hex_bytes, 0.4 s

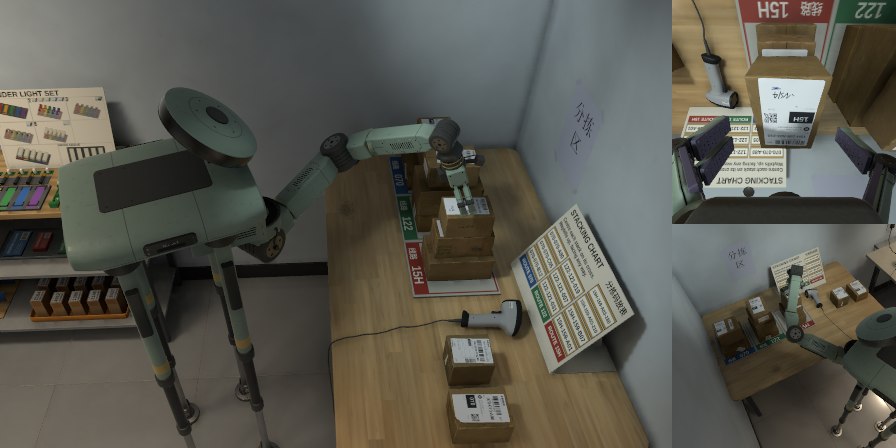R 372 1130 1294, 35 93 2, -5 0 100, 120. Base. Camera 1438, 0 69 73, 100 1 0

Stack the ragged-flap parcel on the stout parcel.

83E3367EE7FD7D07FE000800800800
